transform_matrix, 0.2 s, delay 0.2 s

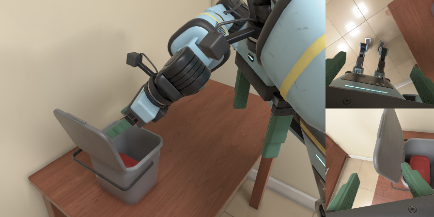R 578 -211 1153, 65 -27 -71, -37 -93 1, 72. L 365 -6 1284, 0 0 -100, 0 -100 0, 110. Camera 542 322 1538, -10 -83 -55, -99 11 1
right matrix: 0.660 -0.372 0.652 0.578 -0.259 -0.928 -0.268 -0.211 0.705 0.008 -0.709 1.153; gripper: 0.072
left matrix: 1.000 -0.001 0.001 0.365 -0.001 -1.000 0.001 -0.006 0.001 -0.001 -1.000 1.284; gripper: 0.110

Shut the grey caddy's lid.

right matrix: 0.661 -0.372 0.651 0.591 -0.259 -0.928 -0.268 -0.216 0.704 0.009 -0.710 1.137; gripper: 0.068
left matrix: 1.000 0.000 0.001 0.365 0.000 -1.000 0.001 -0.005 0.001 -0.001 -1.000 1.284
